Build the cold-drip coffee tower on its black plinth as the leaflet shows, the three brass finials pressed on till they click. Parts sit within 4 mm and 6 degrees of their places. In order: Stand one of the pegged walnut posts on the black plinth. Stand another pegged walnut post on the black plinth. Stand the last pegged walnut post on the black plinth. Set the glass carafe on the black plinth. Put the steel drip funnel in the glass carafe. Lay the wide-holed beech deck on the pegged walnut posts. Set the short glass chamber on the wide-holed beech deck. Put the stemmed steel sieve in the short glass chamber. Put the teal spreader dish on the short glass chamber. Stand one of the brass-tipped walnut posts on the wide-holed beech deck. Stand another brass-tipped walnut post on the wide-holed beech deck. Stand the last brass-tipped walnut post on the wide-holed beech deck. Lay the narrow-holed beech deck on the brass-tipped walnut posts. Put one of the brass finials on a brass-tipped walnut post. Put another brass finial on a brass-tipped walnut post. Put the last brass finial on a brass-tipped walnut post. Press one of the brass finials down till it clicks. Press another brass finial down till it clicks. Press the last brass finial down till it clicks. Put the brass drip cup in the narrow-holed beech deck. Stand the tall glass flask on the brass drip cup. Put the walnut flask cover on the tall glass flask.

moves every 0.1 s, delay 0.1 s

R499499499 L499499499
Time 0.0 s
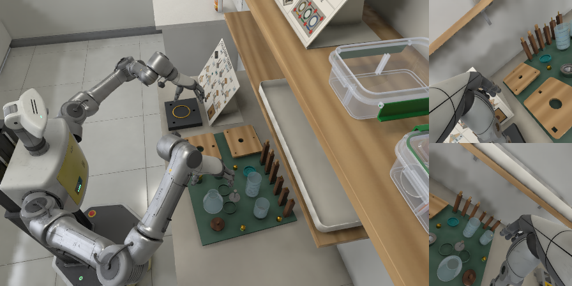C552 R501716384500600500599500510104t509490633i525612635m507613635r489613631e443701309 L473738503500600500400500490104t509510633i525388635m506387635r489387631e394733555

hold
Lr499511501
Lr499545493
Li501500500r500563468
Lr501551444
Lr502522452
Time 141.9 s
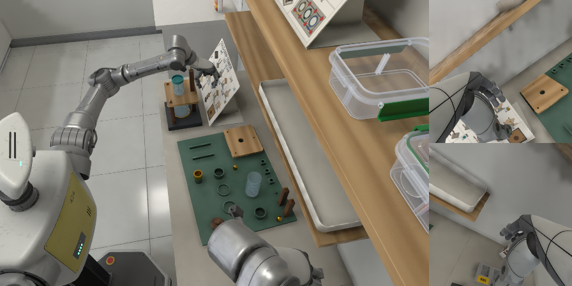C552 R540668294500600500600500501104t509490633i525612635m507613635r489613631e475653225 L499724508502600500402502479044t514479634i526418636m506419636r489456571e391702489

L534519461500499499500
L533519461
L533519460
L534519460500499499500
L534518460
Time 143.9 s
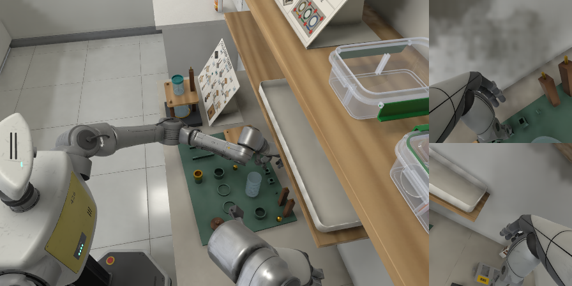C552 R540668294500600500600500501104t509490633i525612635m507613635r489613631e475653225 L567763426502600500403503474044t514479634i526418636m506419636r489456571e458731448

L514516468
L509512477
L505505487
hold
L498500500
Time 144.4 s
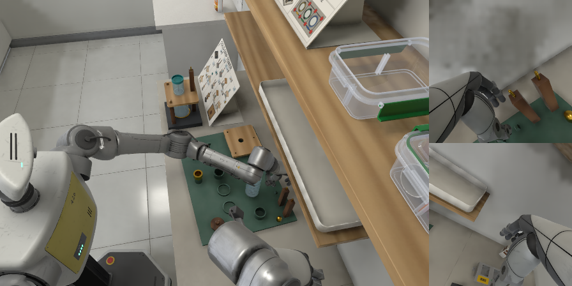C552 R540668294500600500600500501104t509490633i525612635m507613635r489613631e475653224 L575771412503600501403503474044t514479634i526418636m506419636r489456571e466734435

hold
hold
hold
L499499501
hold
hold
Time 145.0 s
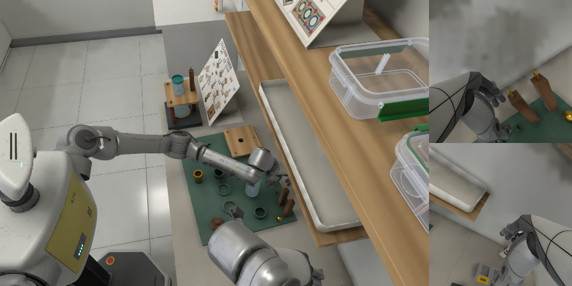C552 R540668294500600500600500501104t509490633i525612635m507613635r489613631e475653224 L575771412503600500403503474044t514479634i526418636m506419636r489456571e465734435

hold
L501500494500499500500t501497500i499504500m500503500
L503501487t501495500i499506500m500505500
L503502482t501495500i500506500m501505500
L503502482t501496500i500506500m501505500e509497487
L503501483t501496500i500505500m500505500
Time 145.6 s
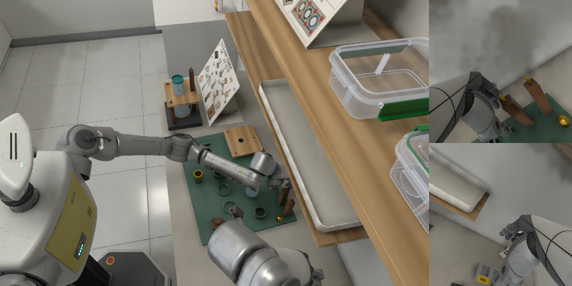C552 R540668294500600500600500501104t509490633i525612635m507613635r489613631e475653225 L576772407503600500404503473034t514475634i526425636m507424636r489456571e467734432

L503500486t501496500
L501500491500500500500t500495499i500504499m500503499
Lt500499500i500500499m500501500
Li500499500
L498499501
Lt500499500i500501500m500502500
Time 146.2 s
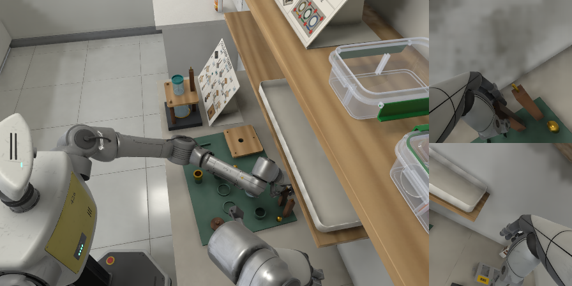C552 R540668294500600500600500501104t509490633i525612635m507613635r489613631e475653225 L578773402503600501404503473025t515470634i525429635m507429635r489456571e469733428

Lt501496500i500505500m500505500
Lt501495500i500505500m500506500
Li500505500m500506500
Lt500497499i500502499m500502499
Lt501489497i499504498m500505497r500500498
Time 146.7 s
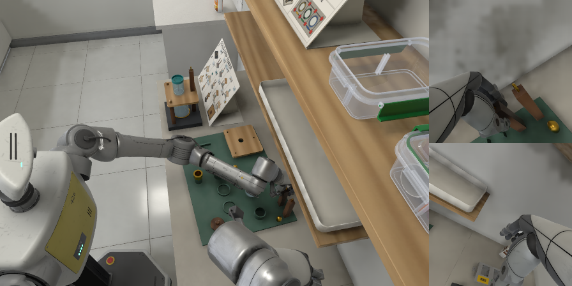C552 R540668294500600500600500501104t509490633i525612635m507613635r489613631e475653224 L578772402503600501404503473019t515468635i526433636m507433636r489456571e469733429

Lt502481494i499507497m499508496r500500497
Lt502480494i499509498m499509496r500500497
L499498500t502480494i499509498r500500497
L499493500t502481494m500510496r500500497
L499488500t502481494i498509497r500500497
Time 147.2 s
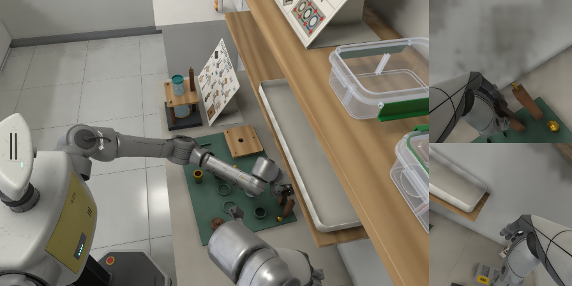C552 R540668294500600500600500501104t509490633i525612635m507613635r489613631e475653224 L578773402503600501404503473017t516467634i526433635m506434635r489456567e469733429

L499485500t501481494r500499497
L498486500t501481494r500499497
L498491500t501481494r500499497
L499496500t501481494r500499497
Lt501481494m499509496
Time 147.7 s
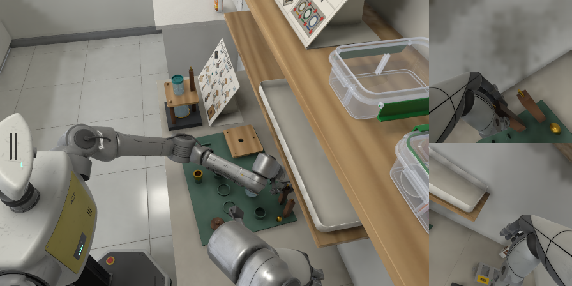C552 R540668294500600500600500501104t509490633i525612635m507613635r489613631e475653224 L578767402503600501404503473017t516467634i525433635m507434635r489455562e470732429

Lt501481494r500499499
L497498501t501481494
L492495508t501481494
L486490518t501481494
L479485529t501481494
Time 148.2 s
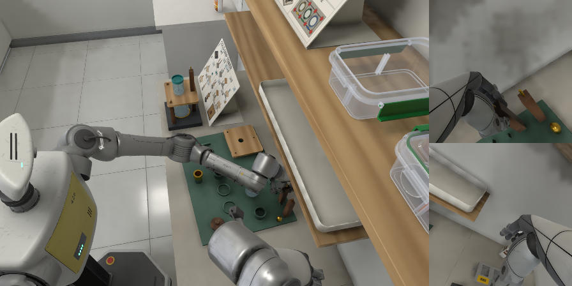C552 R540668294500600500600500501104t509490633i525612635m507613635r489613631e475653224 L577766403503600501404503473017t516467634i525433635m506434635r489454560e469732431

L472481536t501481494
L468480541t501481494
L466480542500501501500t501481494e475494540
L465480543t501481494
L464480542500501501500t501481494
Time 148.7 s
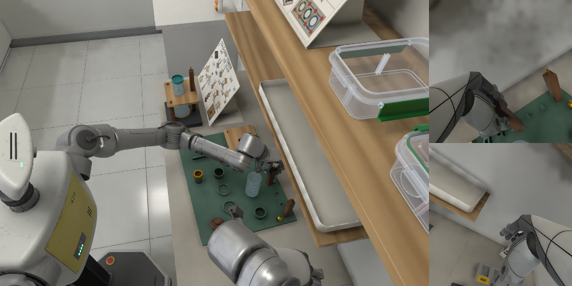C552 R540668294500600500600500501104t509490633i525612635m507613635r489613631e475653224 L563758421503600501404504474017t516467634i525433635m506434635r489454560e457732448

L463480541t501481494
L462481540500501501500t501481494
L461481539t501481494
L460482539500501501500t500481494
L459482539499502500500t500481494i499509497
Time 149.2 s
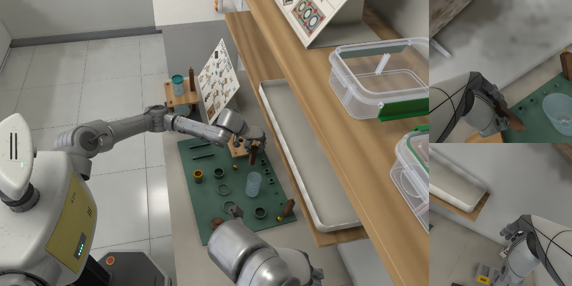C552 R540668294500600500600500501104t509490633i525612635m507613635r489613631e475653225 L544748442503600501403503475017t516467634i525433635m506434635r489454560e439728467

L458483538t500481494
L457484537500501501500t500481494
L457484536500501501500t500481494
L457485535500501501500t500481494
L456485535500501501500t500481494
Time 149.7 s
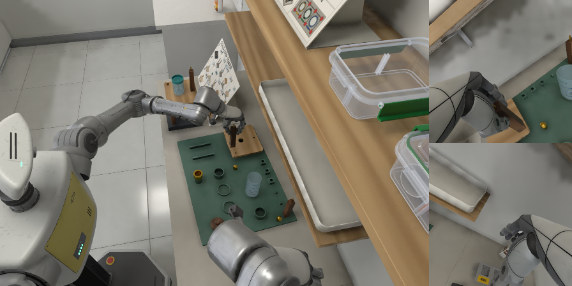C552 R540668295500600500600500501104t509490633i525612635m507613635r489613631e475653225 L520740463503600500403503478017t516467634i525433635m506434635r489454560e410718483

L455486535500501501500t500481494
L455487535t500481494
L455488535500501500500t500481493
L455487534500502500500t500481493
L455488535t500481494
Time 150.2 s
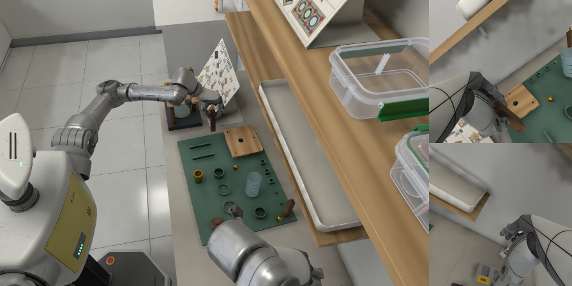C552 R540668295500600500600500501104t509490633i525612635m507613635r489613631e475653225 L500734479504600500402503480017t516467634i525433635m506434635r489454560e390713486

L455488535t500481494
L454488535500500501500t500481494
L454488535500501501500t500481494
L455488536t500481494
L455487536t499481494
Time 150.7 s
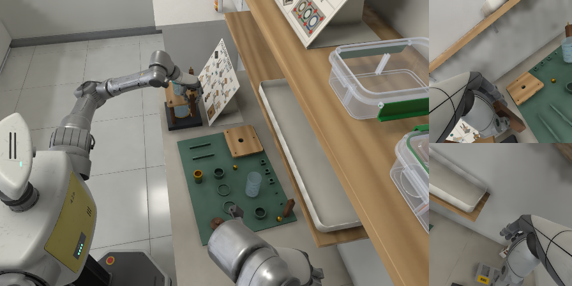C552 R540668294500600500600500501104t509490633i525612635m507613635r489613631e475653225 L477728497504600499402503482017t516467634i525433635m506434635r489454560e370714483

L455486536t499481494
L457486535t499481494
L461487532t499481494
L467491527t499481494
L479502516t499481494
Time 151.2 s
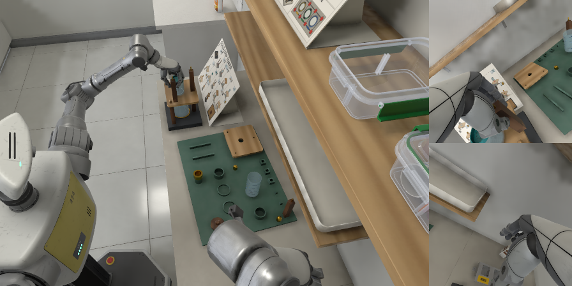C552 R540668295500600500600500501104t509490633i525612635m507613635r489613631e475653225 L455722514503600499402503482017t516467634i525434635m506434635r489454560e358714480

L491511505t499481494
L498510500t499481494
Lt499481494
Lt499481494
Lt499481494
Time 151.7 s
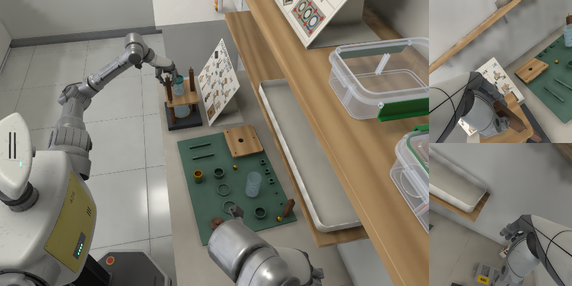C552 R540668295500600500600500501104t509490633i525612635m507613635r489613631e475653225 L450725519503600499402503482017t516467634i525434635m506434635r489454560e356715479

Lt499481494
Lt499481494
L499498498t499481494
Lt499481494
L499498498t499481494
Lt499481494
Lt499481494
Lt498481494
L499501499t498481494
L499504499t498481494
